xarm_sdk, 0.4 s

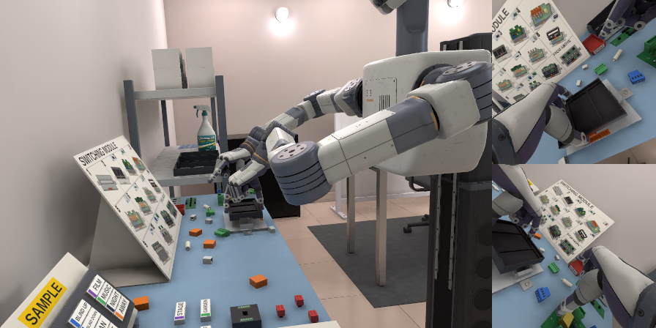R 508 -302 80, 37 22 -90, 78 45 43, 72, tips 15 -12 123, 16 105 124, 6 44 74, -10 40 66, -21 39 60. L 467 -131 48, 0 -1 -100, -100 0 0, 58, tips 15 3 125, 16 -95 126, 6 -45 63, -10 -42 56, -22 -42 51. Base. Camera 560 860 351, -11 -98 -18, -99 12 -6
right.set_servo_cartesian([507.9, -301.9, 79.6, 154.7, -0.2, 120.1])
right.set_gripper_position(636)
right.move_thumb(15.1, -12.3, 123.0)
right.move_index(15.6, 105.5, 123.8)
right.move_middle(6.0, 43.7, 74.4)
right.move_ring(-10.0, 39.8, 66.2)
right.move_little(-21.0, 39.2, 60.0)
left.set_servo_cartesian([466.7, -131.2, 48.5, 179.9, -0.6, -90.0])
left.set_gripper_position(514)
left.move_thumb(14.9, 2.9, 124.5)
left.move_index(15.7, -95.4, 125.6)
left.move_middle(6.2, -44.9, 62.7)
left.move_ring(-9.7, -42.2, 55.8)
left.move_little(-22.0, -41.8, 50.5)
base.move(0.0, 0.0, 0.0)

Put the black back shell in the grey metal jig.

right.set_servo_cartesian([507.8, -301.9, 79.6, 154.7, -0.2, 120.1])
right.set_gripper_position(635)
right.move_thumb(14.9, -12.0, 123.1)
right.move_index(15.8, 105.6, 124.2)
right.move_middle(6.0, 43.7, 74.3)
right.move_ring(-10.0, 39.8, 66.0)
right.move_little(-21.6, 39.3, 60.6)
left.set_servo_cartesian([467.3, -131.4, 38.5, 180.3, -1.2, -89.9])
left.set_gripper_position(380)
left.move_thumb(16.4, -35.8, 122.6)
left.move_index(17.6, -56.8, 122.8)
left.move_ring(-9.8, -41.6, 56.4)
left.move_little(-21.7, -41.9, 50.4)
